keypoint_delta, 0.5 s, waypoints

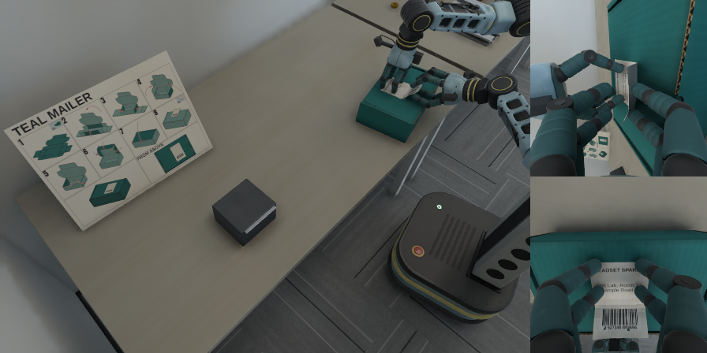R 384 773 903, -2 100 1, 57 0 82, 37, tips 19 -27 131, 19 26 131, -19 28 131, -19 -26 131. L 444 751 856, -71 41 58, 32 91 -26, 21, tips 18 21 131, 19 -16 131, -19 -16 131, -19 20 131. Base. Camera 1619, -1 81 58, 100 1 0

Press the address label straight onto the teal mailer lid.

R500509502500499493506501500t501499501i500501501m500500500r500500500 L499496500511528492491470509t500517499i500485500m500485500r500517499 B500500500
